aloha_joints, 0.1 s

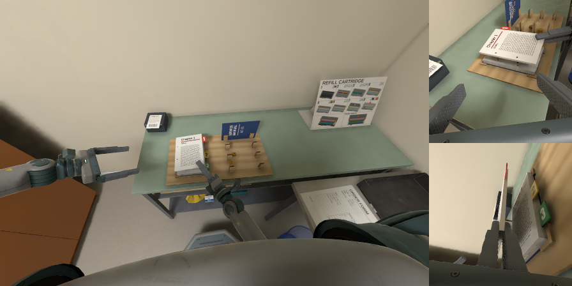R joints -18 4 -25 109 -136 5 36, 497 15 78, 88 47 -5, 1 -11 -99, 8. L joints 81 78 -119 112 -18 18 -103, 514 310 165, 40 -75 -53, -88 -47 0, 128. Torso joints 820. Base. Head -8 53. Camera 126 -8 737, 60 -9 -80, -14 -99 0
[1.414, 1.369, -2.085, 1.959, -0.315, 0.322, -1.793, 1.00, -0.319, 0.061, -0.435, 1.900, -2.380, 0.086, 0.634, 0.06, 0.820, 0.000, 0.000, 0.000, -0.139, 0.923]

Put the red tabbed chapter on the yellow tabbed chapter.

[1.412, 1.368, -2.083, 1.958, -0.313, 0.323, -1.795, 1.00, -0.314, 0.071, -0.444, 1.877, -2.291, 0.053, 0.565, 0.00, 0.820, 0.000, 0.000, 0.000, -0.139, 0.923]
